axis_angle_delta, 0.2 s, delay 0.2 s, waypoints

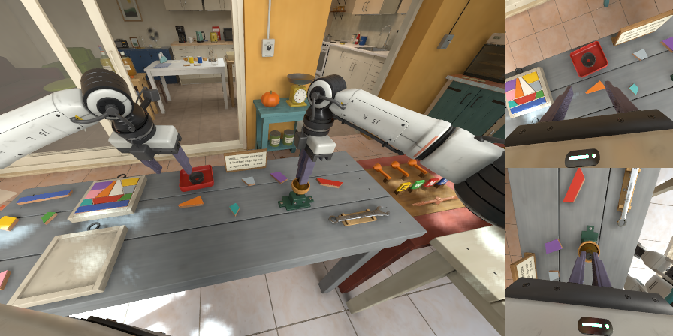R 552 -49 129, -1 1 -100, -93 -37 1, 16. L 461 333 168, 33 8 -94, 22 -98 -1, 80. Base. Head 13 42. Camera 151 19 506, 73 17 -67, 23 -97 0

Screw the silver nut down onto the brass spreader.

right position: 0.4 -0.2 0.1; rotation: -0.01 -0.01 -1.00 38.2; gripper: 2.7
left position: 0.1 -0.1 0.0
base: -0.1 0.0 0.0
head: -0.8 -0.2
